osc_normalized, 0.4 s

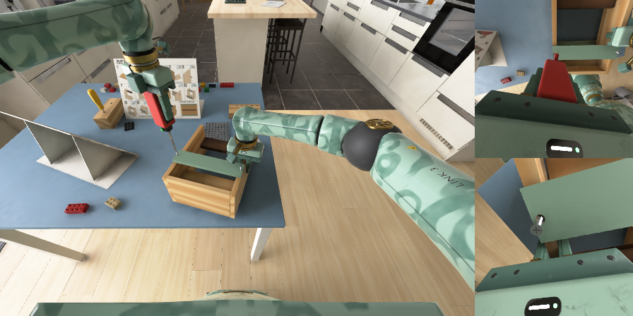R 515 -25 112, -6 1 -100, 28 96 0, 15. L 537 206 342, -3 1 -100, -50 -86 1, 42. Base. Head 0 50. Camera 128 0 635, 64 0 -77, 0 -100 0

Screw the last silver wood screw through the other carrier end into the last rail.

[0.000, 0.000, 0.000, 0.000, 0.000, 0.000, 1.00, -0.001, -0.012, -0.023, 0.000, 0.000, 0.000, 0.42, 0.000, 0.000, 0.000, 0.000, 0.000]
